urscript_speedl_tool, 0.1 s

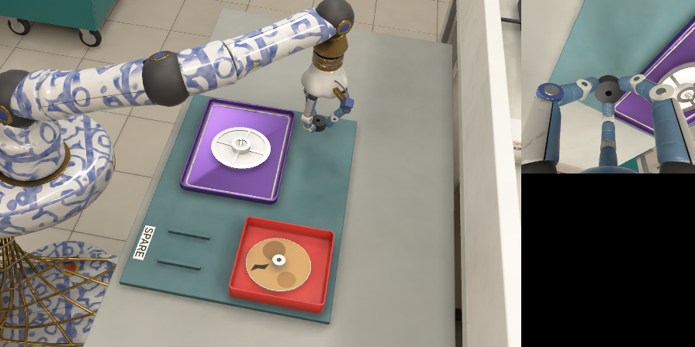R 182 972 1101, 0 100 0, -100 0 9, 28, tips 0 -22 145, 19 12 146, -19 11 146. Base. Camera 1057, 4 72 69, 100 -6 0

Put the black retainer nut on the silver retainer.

speedl(in_tool([0.007, 0.038, 0.001, 0.00, -0.01, -0.31]), a=5)
rq_move(232)
set_thumb([0.000, 0.000, 0.000])
set_index([0.000, 0.000, 0.000])
set_middle([0.000, 0.000, 0.000])
set_base([0.000, 0.000, 0.00])
